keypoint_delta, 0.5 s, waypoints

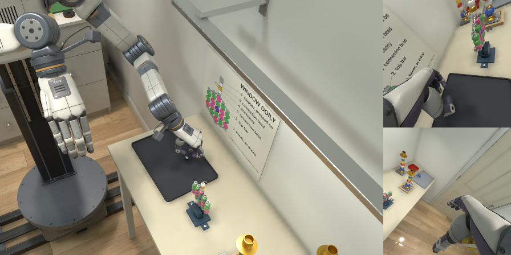R -215 601 523, 0 100 0, 47 0 -88, 96, tips 15 -12 123, 21 106 124, 4 106 125, -13 107 122, -28 104 102. L 48 1007 778, 0 100 0, -96 0 27, 12, tips 17 -28 106, 18 -66 108, 7 -44 74, -10 -41 65, -21 -40 59. Camera 1095, 4 74 67, 100 -6 0

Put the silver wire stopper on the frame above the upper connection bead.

R500500500 L490551546496500502504500499t500500500i500499500m500500500r500501501l500501501
